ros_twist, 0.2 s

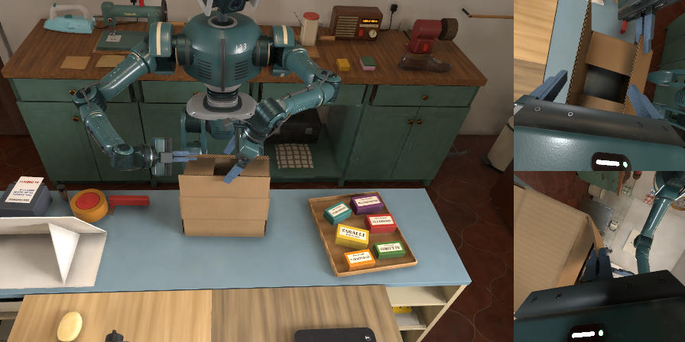R 466 -98 229, -32 91 -27, -60 3 80, 3. L 563 10 284, -1 -50 -87, -100 2 0, 110. Base. Camera 1386 -13 1056, -71 9 -69, 7 100 6

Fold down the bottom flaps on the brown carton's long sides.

right_twist: {linear: {x: 0.000, y: 0.000, z: 0.000}, angular: {x: 0.00, y: 0.00, z: 0.00}}
right_gripper: {position: 0.000}
left_twist: {linear: {x: -0.056, y: 0.003, z: -0.041}, angular: {x: 0.00, y: 0.00, z: 0.00}}
left_gripper: {position: 0.110}
cmd_vel: {linear: {x: 0.000, y: 0.000}, angular: {z: 0.00}}
